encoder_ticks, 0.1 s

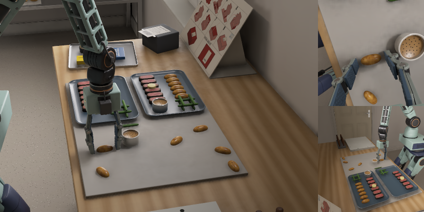R joints 3 32 24 132 -36 22 -51, 361 111 31, 0 0 -100, 97 23 0, 64. Torso joints 383. Base. Camera 410 -1186 894, 7 87 -50, 100 -8 0
2087,2414,2326,3552,1635,2296,1465,64,383,0,0,2048

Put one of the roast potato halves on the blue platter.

2087,2414,2326,3552,1635,2296,1465,47,383,0,0,2048
